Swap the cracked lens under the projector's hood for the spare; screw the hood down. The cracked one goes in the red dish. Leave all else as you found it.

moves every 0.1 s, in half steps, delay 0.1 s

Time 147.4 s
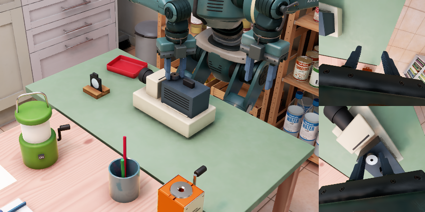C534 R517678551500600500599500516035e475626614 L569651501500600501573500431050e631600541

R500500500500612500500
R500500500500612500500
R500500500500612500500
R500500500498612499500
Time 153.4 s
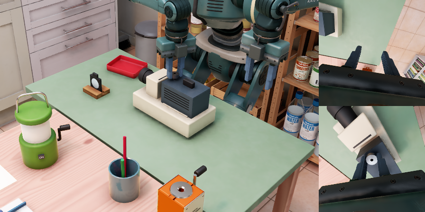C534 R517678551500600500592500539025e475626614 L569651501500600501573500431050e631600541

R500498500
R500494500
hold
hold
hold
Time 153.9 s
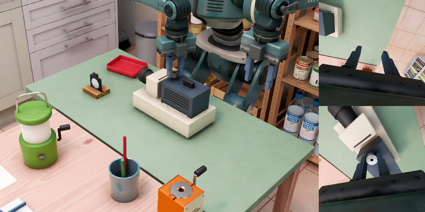C534 R517677551500600500592500539025e475626614 L569651501500600501573500431050e631600541

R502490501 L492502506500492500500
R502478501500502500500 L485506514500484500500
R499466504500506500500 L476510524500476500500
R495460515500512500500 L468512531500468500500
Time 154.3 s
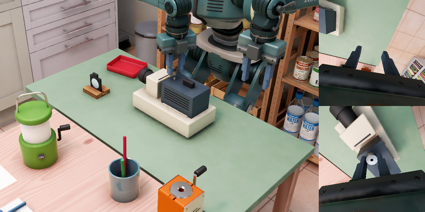C534 R517673552500600500593500537026e475624614 L566652504500600501579500439050e630599541

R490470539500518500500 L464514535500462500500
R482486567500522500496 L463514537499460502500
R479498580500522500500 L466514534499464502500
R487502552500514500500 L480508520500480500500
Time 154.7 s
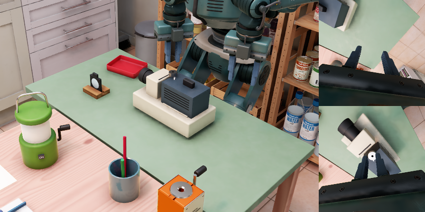C534 R514669564500600499597500524019e466621621 L558655511500600500593500463050e626595542

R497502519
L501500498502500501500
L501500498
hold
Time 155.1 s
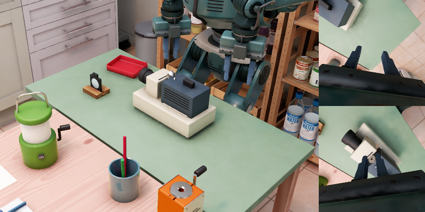C534 R514669566500600499598500521019e464621622 L558656512500600501594500466050e626595542

R500500500500506500517
R500500500500542500500
R500500500500584500500
R500500500500606500500
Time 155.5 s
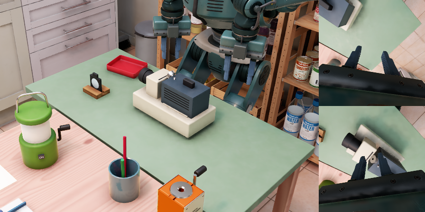C534 R513669566500600499600500491036e464621623 L558656512500600500594500466050e626595542

R500500500501612498500
R500500500501612498500
R500500500501614498500
R500500500500614500500
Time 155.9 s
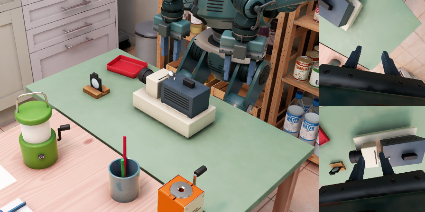C534 R513669566500600500561500421036e464619623 L558656512500600500594500466050e626595542

R500500500500614500500
R500500500500614500500
R500500500500610497500
R500502500498574493500
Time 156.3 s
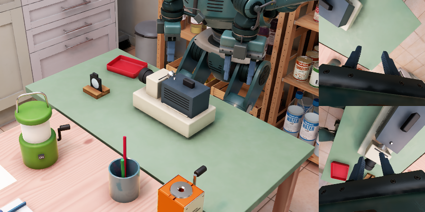C534 R513669566500600500484500401036e465617623 L558656512500600501594500466050e626595542

R500504500496534489500
R498508499494516479500
R500510497491512474500
R498512496488514468500
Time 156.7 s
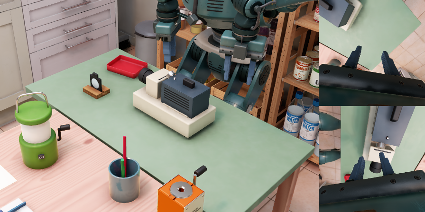C534 R513671566513599495465500406036e459620627 L558656512500600501594500466050e626595542

R498510496486514467500
R498510496486514467500
R498510496486514470500e463534542
R498510496485514471500e468538541
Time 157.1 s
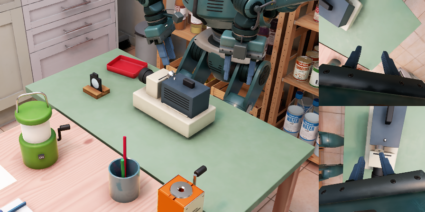C534 R513673565535592483455500411036e451629635 L558656512500600501594500466050e626595542

R498510496484514470500e468546546
R497508495482516469500e472546545
R495510493481516470500 Le499504502
R495508493482514472500
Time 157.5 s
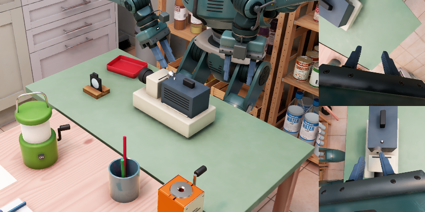C534 R513675564551580467445500416036e445638645 L558656512500600501594500466050e626596542

R495504493481514473500
R495510496479514472500
R494506495478514473500
R494506495480514475500
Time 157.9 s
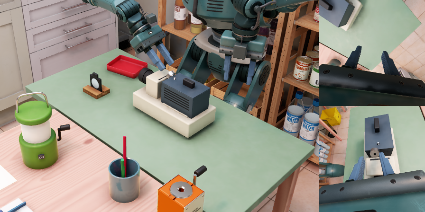C534 R512676563561562450437500422036e442649655 L558656512500600501594500466050e626595542

R494506495478514476500
R495506496482512482500
R495504496488508487500
R497502497494504492500
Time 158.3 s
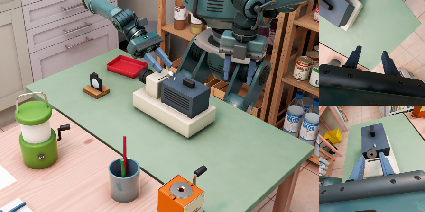C534 R511677562564546438431500428036e442657663 L558656512500600501594500466050e626595542

hold
hold
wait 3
R503500500
hold
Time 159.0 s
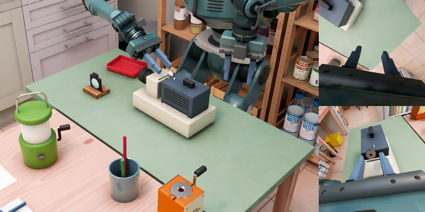C534 R510677562564544437430500429036e442658663 L558656512500600501594500466050e626595542

hold
hold
R507502495500500500497
R513506490
R517510486
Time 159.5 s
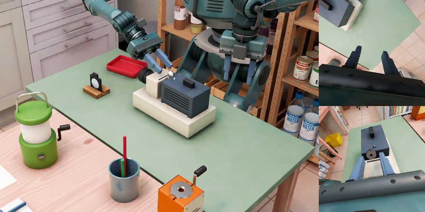C534 R512678561564544437430500428033e442658662 L558656512500600500594500466050e626595542

R516512485
R515512486
R511508491
R507504495
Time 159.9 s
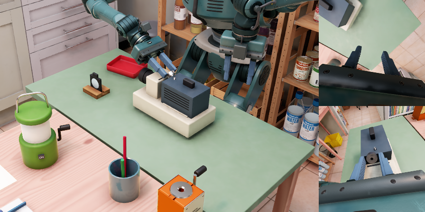C534 R515680558564544437430500428033e444659658 L558656512500600500594500466050e626595542

hold
hold
R500500500500500500481
hold
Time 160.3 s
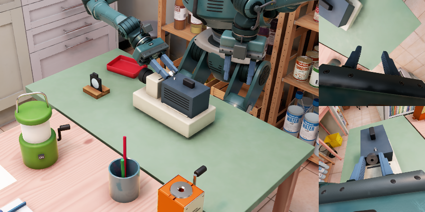C534 R516680558564544437430500428033e444659658 L558656512500600500594500466050e626595542

hold
hold
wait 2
R500498500
R497494500
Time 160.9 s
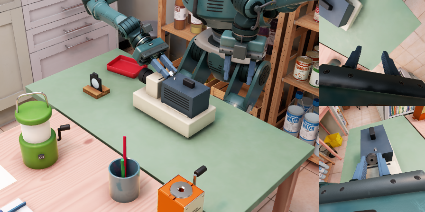C534 R516680558564544437430500428025e444659658 L558656512500600500594500466050e626595542

R496486502
R495480506503500505500
R493478508509500511500
R493482508512500510500
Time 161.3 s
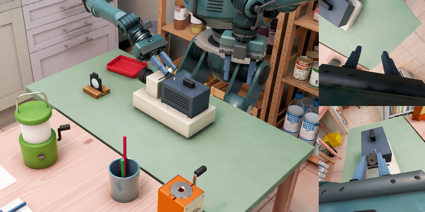C534 R515677558563547438430500428025e443657658 L558656512500600501594500466050e626595542

R495486506509500508500
hold
hold
R500500500
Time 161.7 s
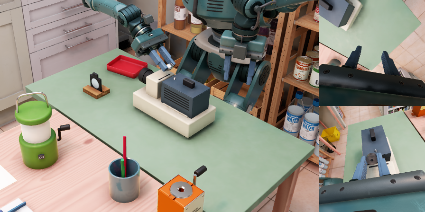C534 R514675559561553441430500429025e442652656 L558656512500600501594500466050e626595542

hold
R500500503 L499500502500498500500
R498500514505496504500 L493502508500492500500
R497500531508492509500 L484506515500484500500
R493500554511486515500 L473510525500474500500
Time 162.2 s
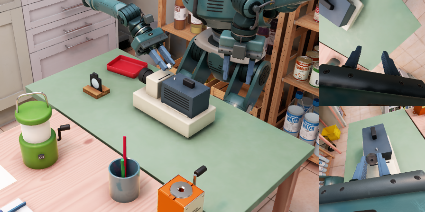C534 R513675562560557444432500427025e441650657 L556656513500600500596500471050e624594542

R490502576516480519500 L467514532500466500500
R488502587519476521500 L463514537500462500500
R487502592519476524500 L462514538502462501500
R487502592518476526500 L460514537500462503500
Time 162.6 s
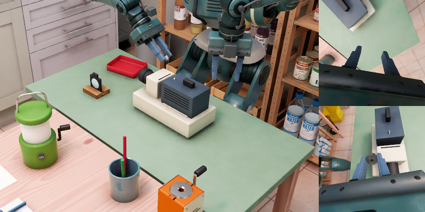C534 R511675580558571461444500417025e438644664 L549659520500600500600500497050e618590542

R485504590516476527500 L460514537500460503500
R485506588515476526500 L462514538500460500500e466484500
R486512580515476526500 L463514537500460500500e468500491
R486522572513476527500 L462516538502460501500e471510485
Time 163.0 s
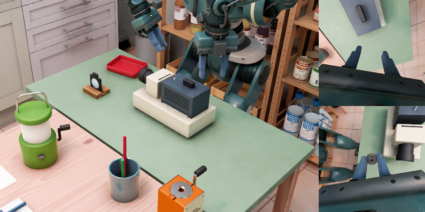C534 R508676598548585478460499409025e436638670 L541662528500600500596500527050e611587542

R486532559512476529500 L462516538502460501500e473516482
R486544546511476530500 L462514538500460500500e469518481
R490554536509476529500 L463514537500462500500e469516484
R490564523506476529500 L462514535502462501500e465510488
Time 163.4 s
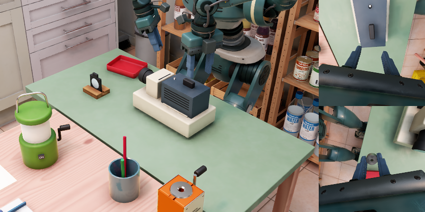C534 R505685609531595492477500403025e437636668 L533665536501600500585500553050e604590539

R491572513505478528500 L464514535502462501500e465510491
R492580506504478530500 L471512528500470500500e470506495
R493584502504478530500 L480508520500480500500
R494578500502478528500 L488502511500488503500
